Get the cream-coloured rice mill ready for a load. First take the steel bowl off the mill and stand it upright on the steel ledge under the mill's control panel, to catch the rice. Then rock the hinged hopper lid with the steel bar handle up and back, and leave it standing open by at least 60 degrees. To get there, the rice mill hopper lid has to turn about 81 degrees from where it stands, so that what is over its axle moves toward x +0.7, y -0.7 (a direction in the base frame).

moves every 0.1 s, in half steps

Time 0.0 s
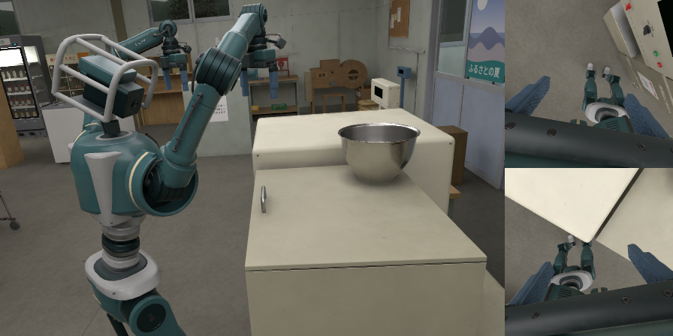C519 R503544526501600500568499427110e482519459 L425544609500600501568501427110e357519593

hold
R500496500 L500496500
R500484500e500484500 L500484500e500484500
R500476500e500474500 L500476500e500474500
R500480500e502478499 L500480500e498478501
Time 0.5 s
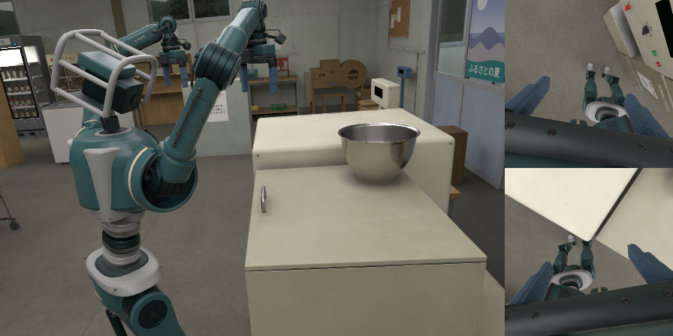C519 R503541526501600500568499427110e482516460 L425540608500600501568501427110e358516592

hold
hold
hold
hold
hold
R506508498505504496460
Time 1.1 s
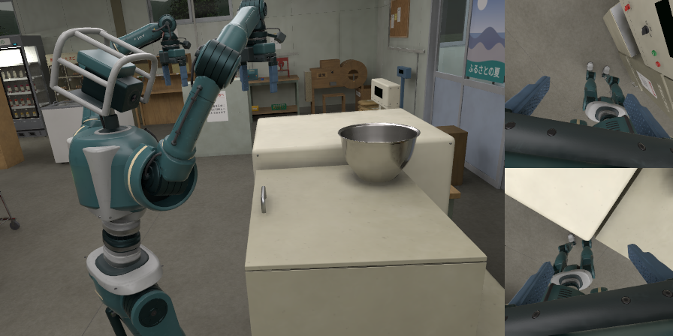C519 R503540526501600500568499427110e482515459 L425539609500600501568500427110e357515593

R518516497508508491460e512510476
R530522490510514487460e521520464
R538524484512520483460e524528455
R546524478514524479460e527536450
R550522473514526479500e532542449
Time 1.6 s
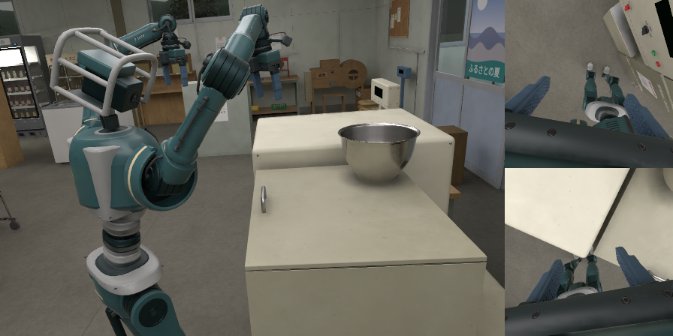C519 R512546523515598509557499418073e488521450 L425540609500600501568500427110e357515593

R554520465513528478500e532544453
R557514460510530480500e529544458
R558510457508532481500e528544467
R560508453507532480500e527546470
R560506450507532480500e524546472
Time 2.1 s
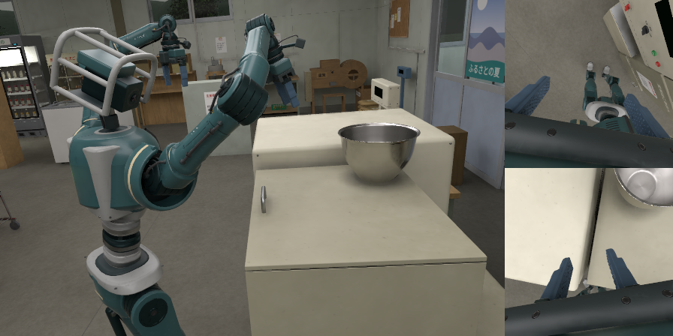C519 R527550512537592512531500405051e496533439 L425539609500600501568500427110e357515593

R562506449506532481500e518540474
R563504448506532481500e508532474
R563504448507532482500e508534474
R562506449508530481500e511540474
R560510447509530478500
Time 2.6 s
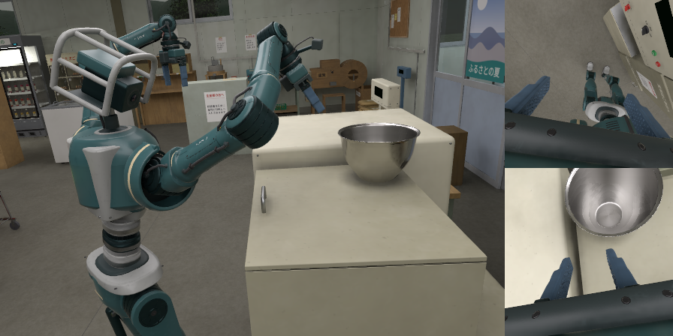C519 R545551498555584505502504400051e500544432 L425539609500600501568500427110e357515593

R558512447509530478500
R554512445509530478500e508546474
R548512441510530477500
R544514439512530479500
R538514434510530480500
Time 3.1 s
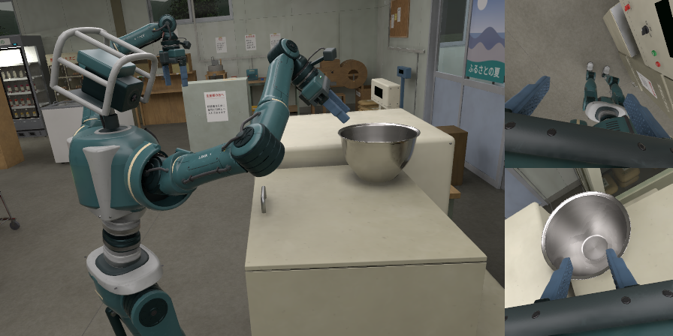C519 R559554483570571495476516404051e501556424 L425539609500600501568500427110e357515593

R530514430509530478500
R520512430508528481500
R512510436506524485500e497552480
R504506449504518489500
R501504464502512493500
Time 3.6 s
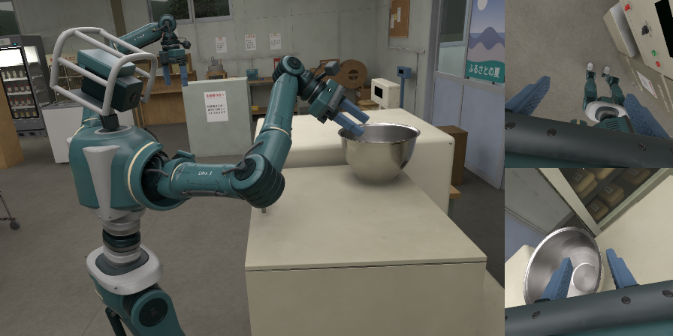C519 R564557465578560482458528414051e500569418 L425539609500600501568500427110e357515593

R498500481
R499500496500502500500
hold
R501500502
R502502499
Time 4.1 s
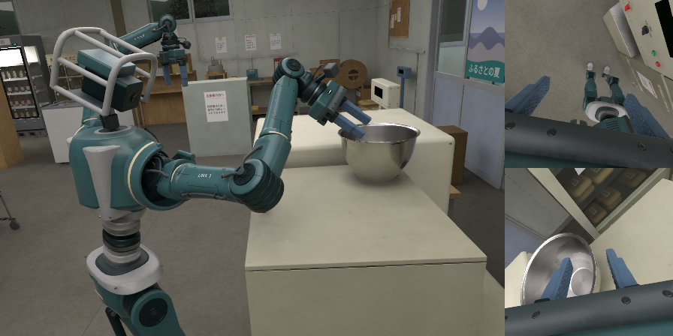C519 R564557463578559480456529415051e500570417 L425539609500600501568500427110e357515593

R510510500
R520522503500502500500
R526538501
R526550498
R522552496
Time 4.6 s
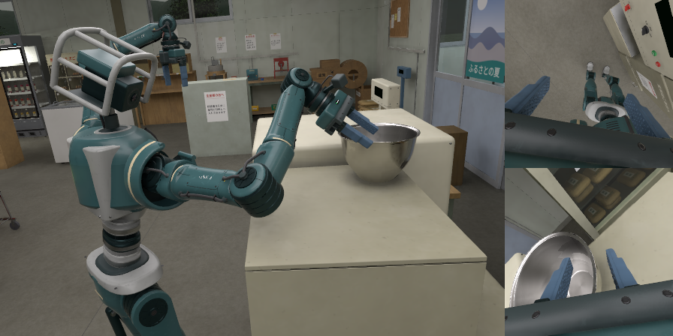C519 R569565463578559480456529415051e499573416 L425539609500600501568500427110e357515593

R516546495
R512536496
R509526498
R504514499
hold
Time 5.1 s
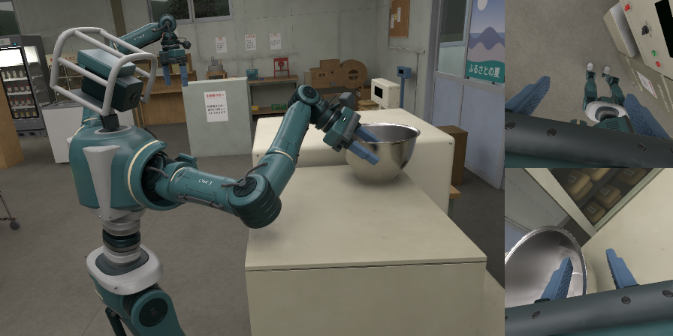C519 R572574462578559480456529415051e498577415 L425539609500600501568500427110e357515593

R500500500
R500500500500500500460
R500500500500502500460
R500500500500502500460
R500500500500500500463
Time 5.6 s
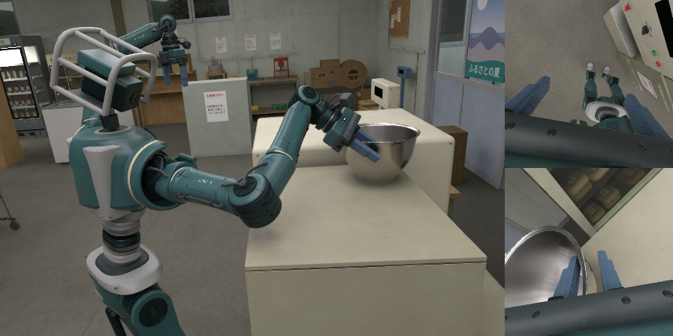C519 R572574462578559479455529415023e498577415 L425539609500600501568500427110e357515593

hold
hold
hold
hold
hold
hold
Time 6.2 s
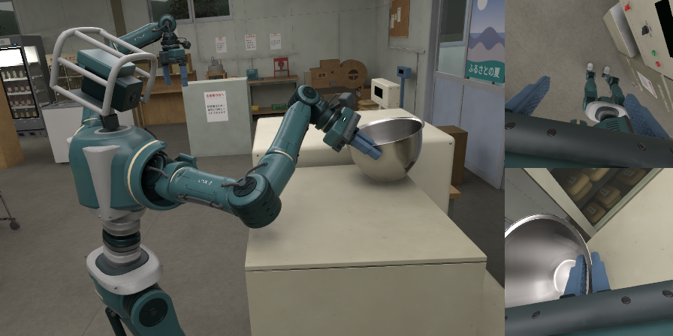C519 R572573462578559479455529415009e498577415 L425539609500600501568501427110e357515593

hold
hold
R495484506500498500500
R488466514500494500500
R471450532500488500500
R456442545499482498500
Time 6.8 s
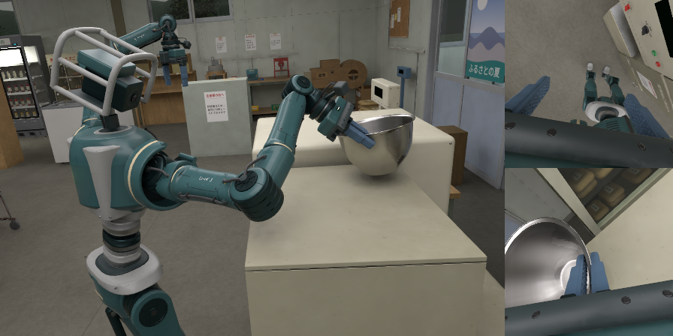C519 R568566467579559484461529413008e499574416 L425539609500600501568501427110e357515593

R443440560500478497500
R436446568502476499500
R432452573502474499500e505458516
R432458576502474499500e502454516
R429462578502476499500
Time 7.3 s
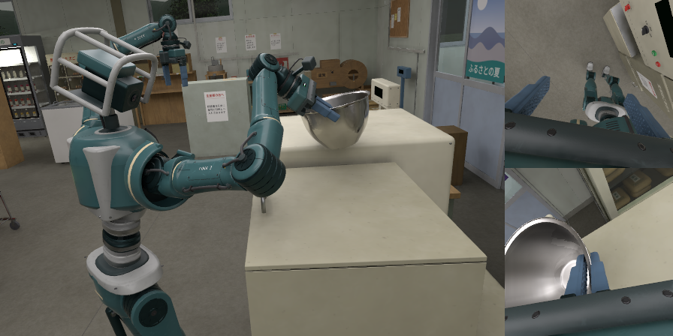C519 R550553486581559503482529406008e501564420 L425539609500600501568501427110e357515593

R429468578500478500500
R430472580502478499500
R430476583502478499500
R427482582502478499500e499446536
R427486582502480499500e496444538
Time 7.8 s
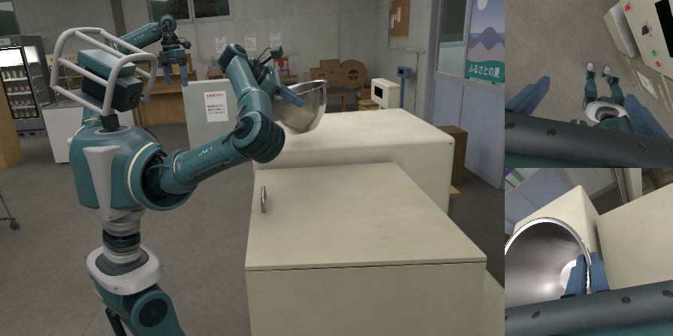C519 R530547508579559519502529404008e502550430 L425539609500600501568501427110e357515593

R428488581503482500500
R427494582501482502500
R426500581500482500500
R427504580502484499500e490452557
R427510580503486500500e487452560
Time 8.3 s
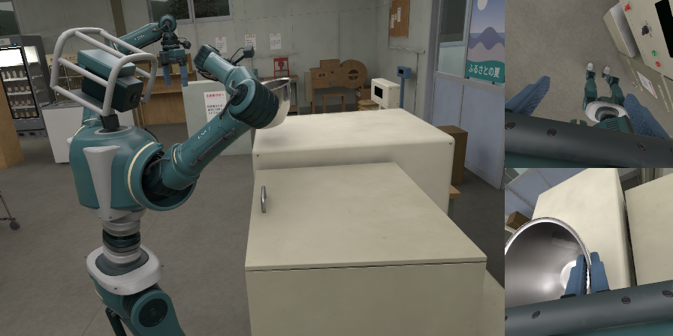C519 R509547530574559532517529406008e500535444 L425539609500600501568501427110e357515593

R427516580500488500500e486454568
R428524577500488500500e485460574
R429532576503490500500e484466575
R431538572503492500500e480470580
R433546568e476474585
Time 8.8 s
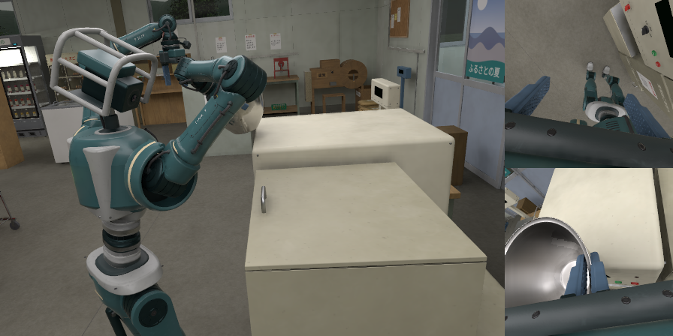C519 R490556550571559538525529408008e495524465 L425539609500600501568501427110e357515593

R438554564e475480586
R441562562500498500500e474486589
R448570557e474494589
R451576552503502500500e472504589
R456584545e472512589
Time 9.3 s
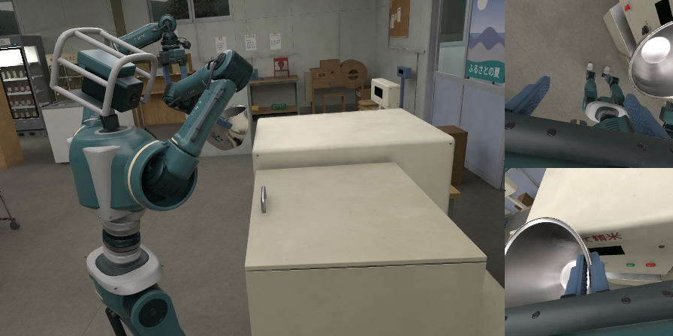C519 R474575565571559538525529408008e487522490 L425540609500600501568501427110e357515593

R464586542500504500500e472520586
R470592537500504500500e474526585
R475596534501504502500
R480598530501504502500
R486600528
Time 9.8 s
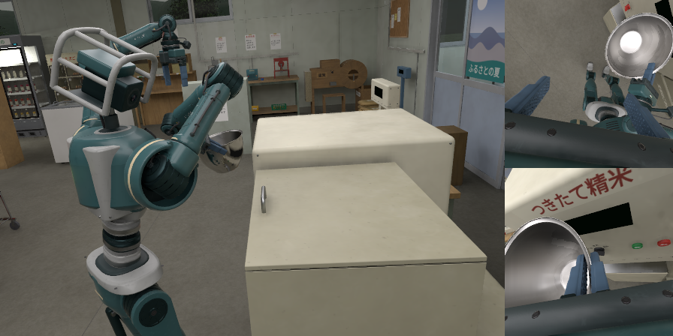C519 R467601574573559534521529407008e480530513 L425539609500600501568501427110e357515593

R490602527
R495600526502500499500
R500590523
R502578519
R502558513501498502500
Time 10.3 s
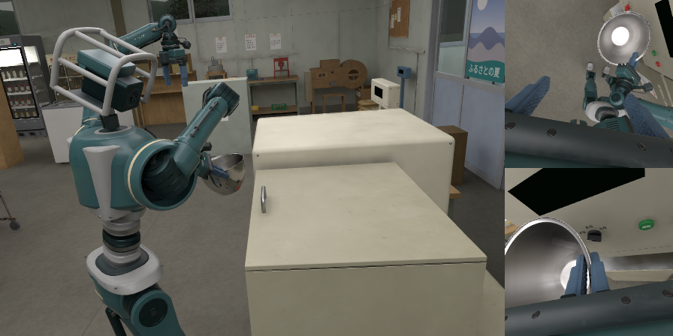C519 R466626581573559535521529407008e475545528 L425539609500600501568501427110e357515593

R502536509e507530512
R501516504501498502500e509522506
R501504502e506508501
hold
hold
R499502498 L500504500
